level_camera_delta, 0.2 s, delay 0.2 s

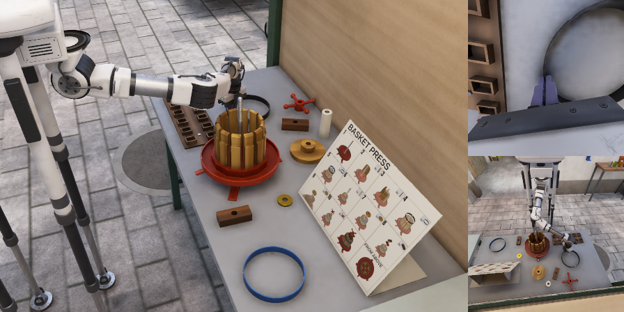R -15 1035 1493, 0 100 0, 73 0 69, 2. Base. Camera 1798, -1 64 77, 100 1 0

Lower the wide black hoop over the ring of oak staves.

R500458500500500500498
